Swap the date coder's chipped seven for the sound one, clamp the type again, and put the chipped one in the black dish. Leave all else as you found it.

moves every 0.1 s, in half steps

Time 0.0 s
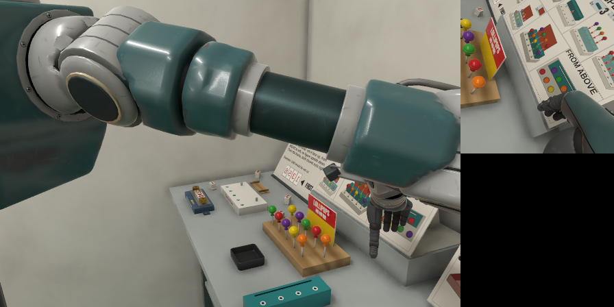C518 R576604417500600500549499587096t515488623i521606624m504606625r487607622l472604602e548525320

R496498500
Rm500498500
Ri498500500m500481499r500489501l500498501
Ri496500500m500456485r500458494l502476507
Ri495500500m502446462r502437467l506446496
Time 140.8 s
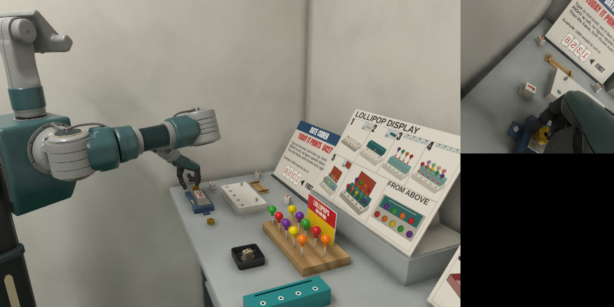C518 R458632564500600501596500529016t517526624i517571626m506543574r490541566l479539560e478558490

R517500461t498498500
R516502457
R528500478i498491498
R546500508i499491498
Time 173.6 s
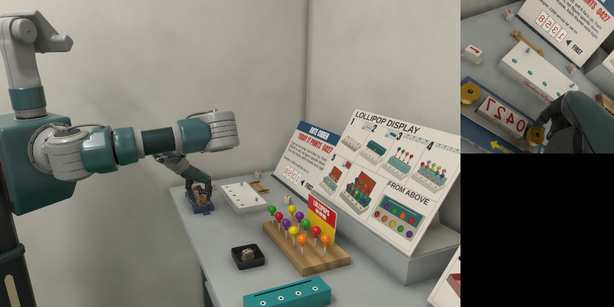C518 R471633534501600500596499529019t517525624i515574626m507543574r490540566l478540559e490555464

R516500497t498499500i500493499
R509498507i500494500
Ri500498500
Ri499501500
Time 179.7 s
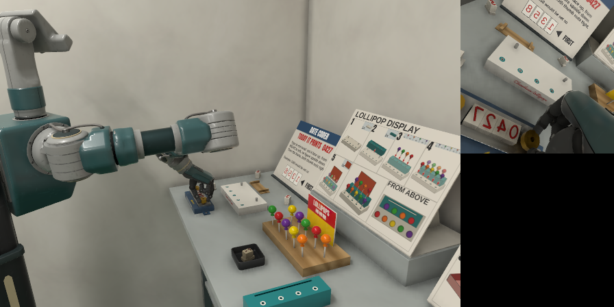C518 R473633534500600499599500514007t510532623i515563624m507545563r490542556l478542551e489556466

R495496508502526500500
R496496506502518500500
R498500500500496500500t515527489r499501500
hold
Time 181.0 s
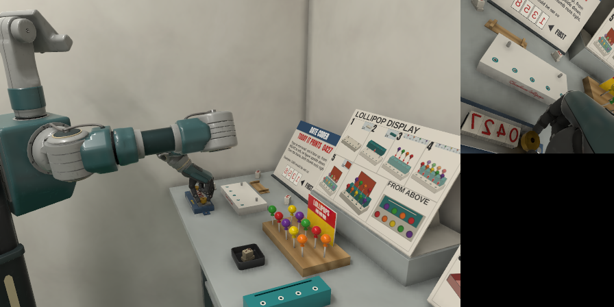C518 R473632534500600499600500507011t511529624i515565625m507545562r489543556l478542551e489556467

R498498504502458500500t503495500i500504500m500499502r500499501l500499501
R498498504500448500500t504492500i500508500m500499506r500500503l500500503
R496500504500444500500t504492500i500508500r500500504l500499504
R496500504502442500500t502496500i500503500m499500506r500499503l501498506
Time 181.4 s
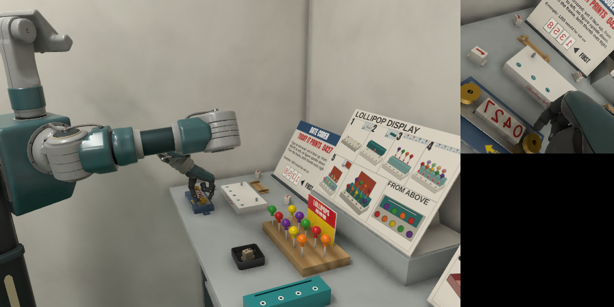C518 R473632536500600499590500543022t515521624i515573625m507544567r490543559l478541554e491554459

R498500504502442500500t500500501m499500506r501497504l501498504
R498498504502446500500r500498504l501499503
R498500504502456500500r500499505
R498500502502470500500m500500501r500500502
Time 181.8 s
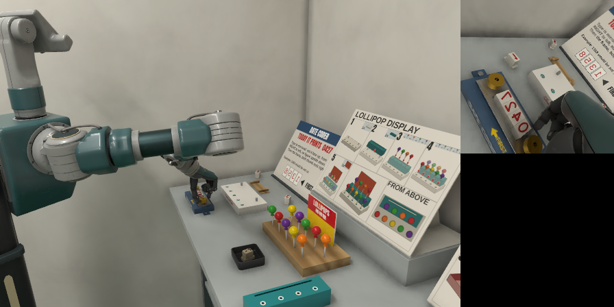C518 R473632536500600500567500574023t515521625i515573625m506544573r490540564l478539559e493553450

R498498502500486500500m500500501r500500502l500500501
R496498500500496500500
hold
hold
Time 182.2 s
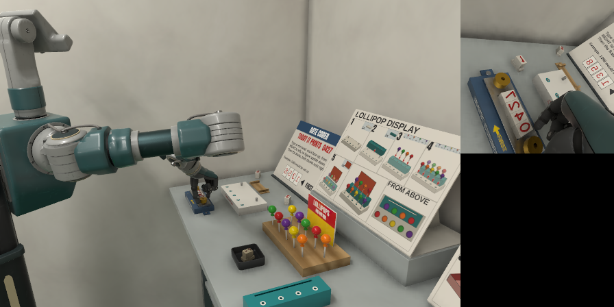C518 R473632537500600501562500579022t515521625i515573625m506544574r490540566l478539560e493553448

R498500494
R497502490
R497500492
hold
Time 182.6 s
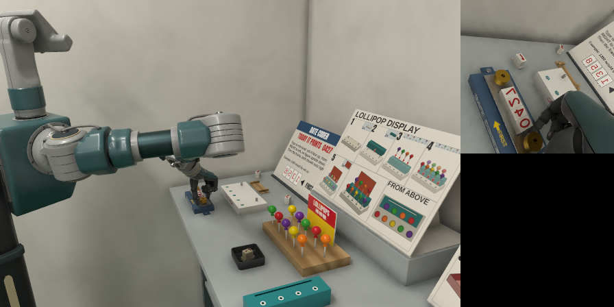C518 R472633535500600501562500579022t515521625i515573625m506544574r490540566l478539560e493553447

hold
R498500500
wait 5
Rt500506500i500497501
hold
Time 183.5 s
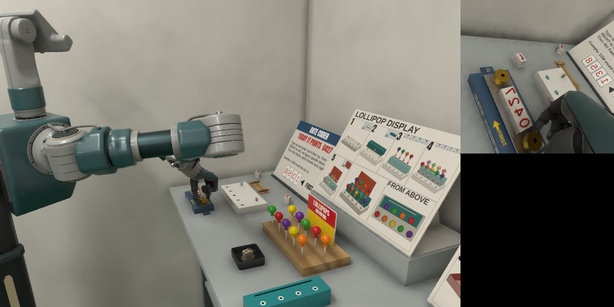C518 R473633535500600501562500579021t515523625i515573625m506544574r490540566l478539560e493553447

Rt500506500i500496500
Rt500505500i500494500
Rt500505500i500494500
Rt500500499i500494500
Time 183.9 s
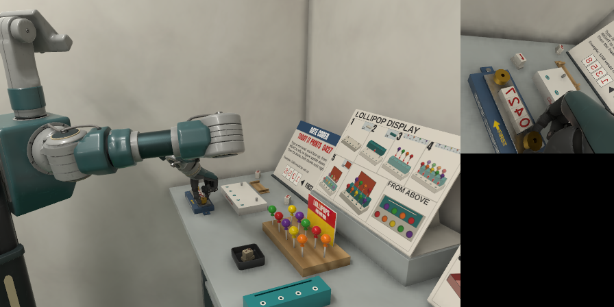C518 R472633535500600501562500579012t515528625i515567626m506544574r490540566l478539560e493553447

Rt500502499i500497499
Rt501514496i502487496m500500499r500501499l501500499
R498500498t502526492i503477492m500500497r500500497l501500497
Rt504533487i505470487
R498498500498510500500m500500497r500500497l501500497e499494510
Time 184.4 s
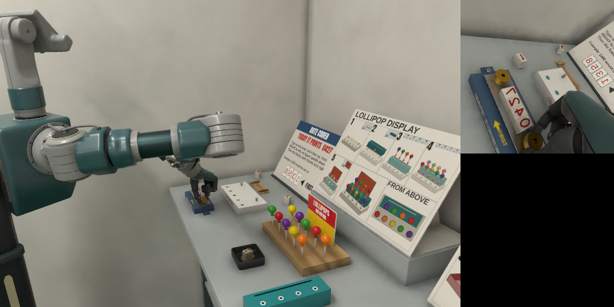C518 R472633535500600501562500578009t515530624i515564625m506544571r490540563l479539557e493553447

R500498500498524500500t503531487m500500497r500500497
R500498498500534498500m500500497r500500497l501500498
R500498498500538498500m500500497r500500497l500500498
R500498498500534500500
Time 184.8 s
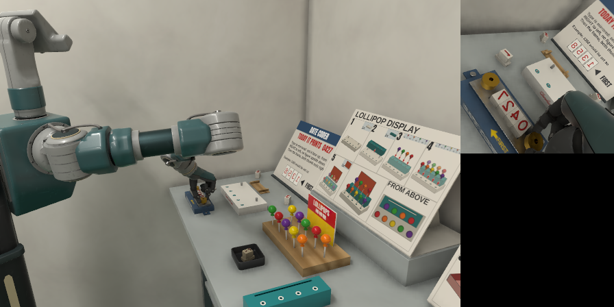C518 R472633535500600500577500564009t513531624i516564625m506544568r490540560l479539555e492554452

R500498498500524500500t506531487m500500497r500501497l500500498
R500498498498518500500
R500498498498514498500m500500497l500501498
R498498500500514498500
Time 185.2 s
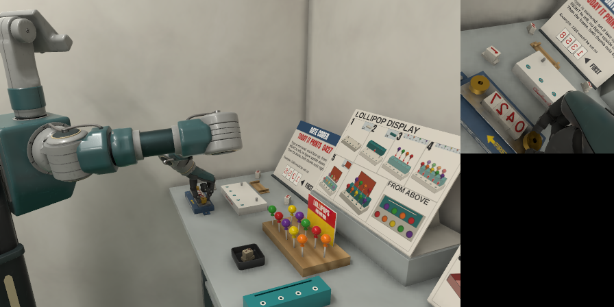C518 R473633535500600500585500552009t513530624i515564625m506544565r490541558l479540552e492554456

R498498500500514500500t507531487m500501498r499501499l500501499
R498498500500512500500
R498498498500512500500
R498498498500514500500t509531487r500502499l500501499
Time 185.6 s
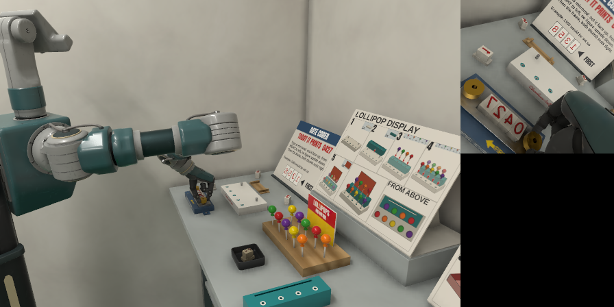C518 R473633535500600501590500543009t512531624i516564625m506545563r490541557l478541551e491555458

R498500500498514500500
R498498500498514500500
R498498500502496500500
hold
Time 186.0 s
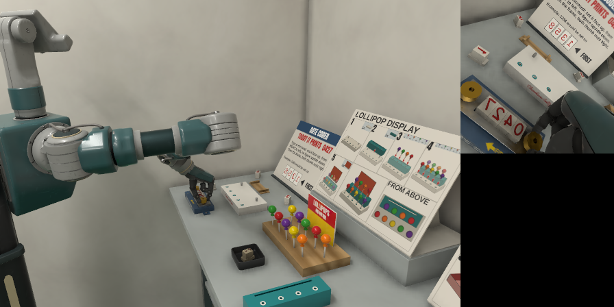C518 R473633535500600500592500540009t511531624i516564625m506545563r490543556l478542551e491555459

hold
Rt511532487i505472488
hold
Rt507520494i503482494
R498496500t501503499i501497499
Rt500499500i501501500
R496494500t500499500i500501500
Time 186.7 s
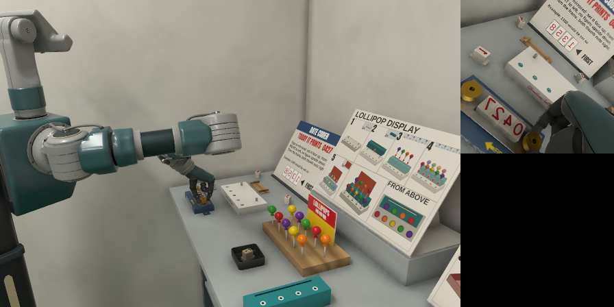C518 R473633535500600501591500541011t511529624i516565625m506545563r490543556l478542551e491555458

R496488500t501499500i500502500
R496478500t501498500i500502500
R494464498t501492500i500507500m500499503r500498502l500499502
R490444495498502500500t502488500i500512500m500499506r500499504l500499503
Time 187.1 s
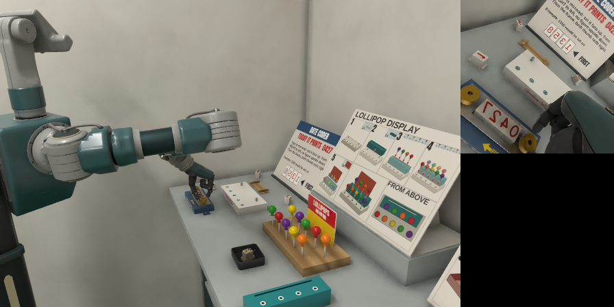C518 R472628535500600501591500541017t512525625i516569625m506545563r490542556l478541551e491553458

R479432488498504500500t502485500i499516500m500500506r500497504l501498506
R460432477500508500500t502484500i500517500m500500506r500499506l501499504
R444438467498512498500t501487500i500513500m500500505r500500504l500500503
R437442463498514498500i500506500m500499504r500500504l500500502
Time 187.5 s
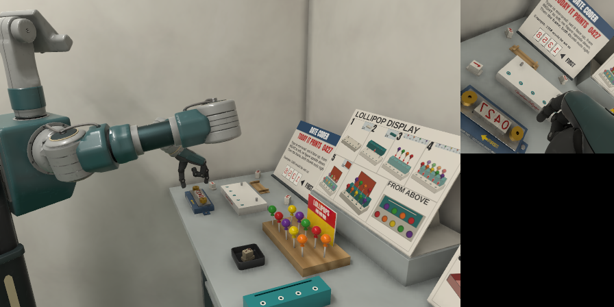C518 R465614530500600501593500536046t515506625i515589626m506544572r490540563l478540557e491546458

R440450467498514500500
R454464472498510500500r500500502l501500501
R471478482498506500500m500500501l501500501e493480509
R485490493r500500501
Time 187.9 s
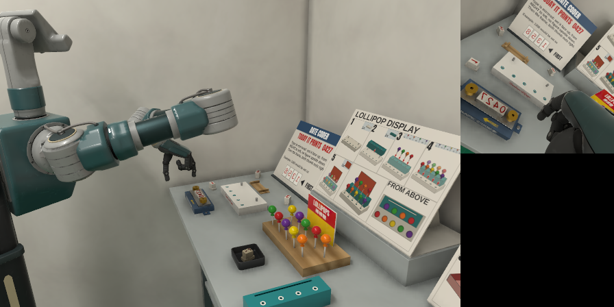C518 R456606524500600500596500529049t515503625i515591626m506543574r490540566l479540558e489541461

Rl500499501
hold
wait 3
R496498500
R496498502
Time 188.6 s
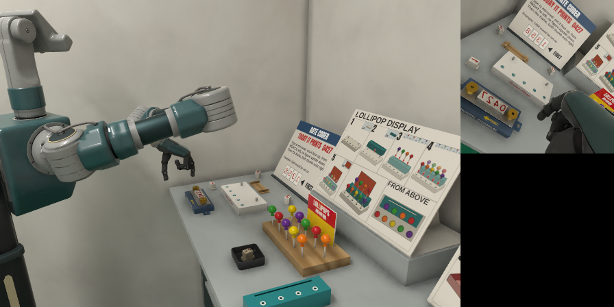C518 R455606524500600500596500528050t515503625i515591626m506543574r490540566l478539559e489540461

hold
hold
hold
hold
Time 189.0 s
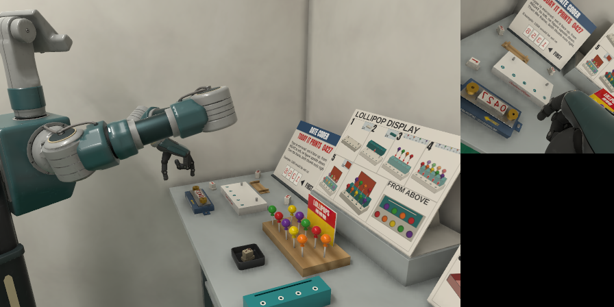C518 R455605525500600500596500528050t515503625i515591626m506543574r490540566l478539559e488540462

hold
hold
hold
hold
